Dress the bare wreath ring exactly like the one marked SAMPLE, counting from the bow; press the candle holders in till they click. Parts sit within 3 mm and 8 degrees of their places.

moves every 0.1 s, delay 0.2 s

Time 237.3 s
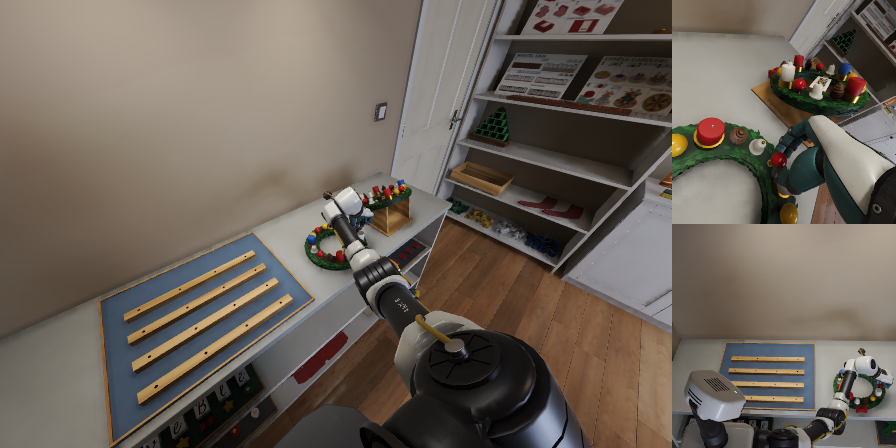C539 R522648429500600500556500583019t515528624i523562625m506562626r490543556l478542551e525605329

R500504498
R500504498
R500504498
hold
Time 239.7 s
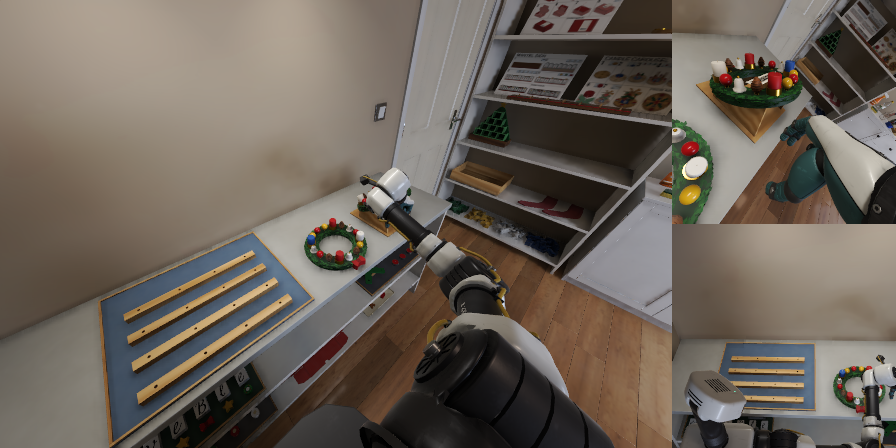C539 R553624415501600501556499583066t514506624i523587626m506587626r490541566l478539559e570597323

hold
hold
hold
hold
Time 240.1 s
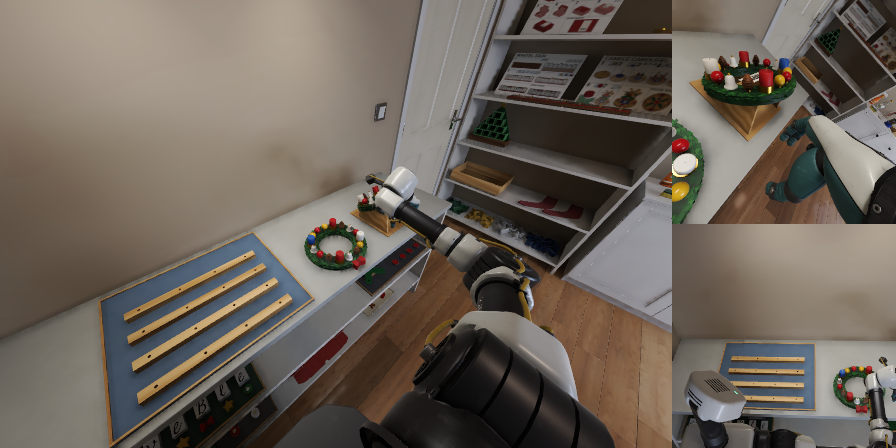C539 R556623414500600501556499583066t514506624i523587626m506587626r490541566l478539559e579588321

hold
hold
hold
hold
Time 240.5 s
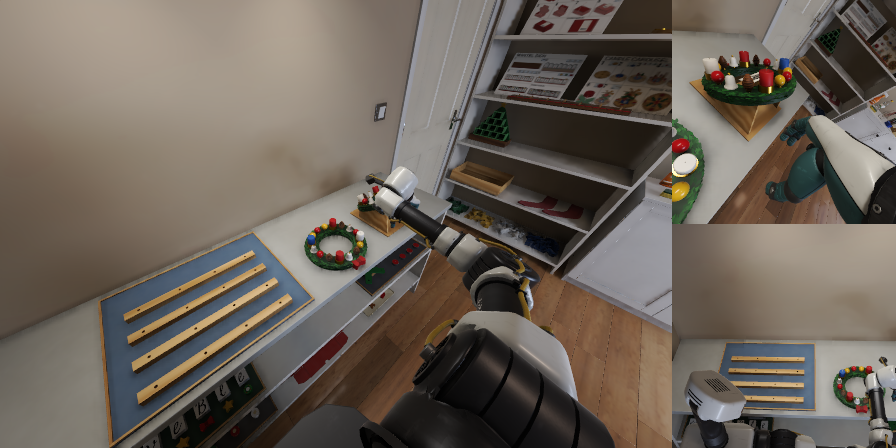C539 R556623414500600500556500583066t514506624i523587626m506587626r490541566l478539559e579588321

hold
hold
hold
hold
